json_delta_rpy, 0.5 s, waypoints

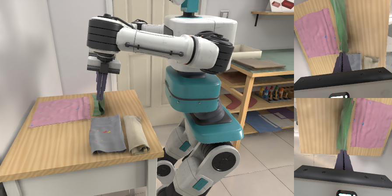R 458 -242 891, 20 3 -98, 97 14 20, 2. L 427 -18 892, 20 3 -98, -97 -14 -20, 2. Base. Camera 292 841 1270, -7 -91 -41, -100 8 0

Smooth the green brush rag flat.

{"right": {"position": {"x": -41.8, "y": -6.2, "z": -38.9}, "rotation": {"roll": 0.2, "pitch": -2.8, "yaw": 0.0}, "grip": 0.00}, "left": {"position": {"x": -42.4, "y": -6.5, "z": -38.9}, "rotation": {"roll": 0.8, "pitch": -4.4, "yaw": 0.0}, "grip": 0.00}, "base": {"forward": -0.3, "left": 0.0, "turn_left": 0.0}}
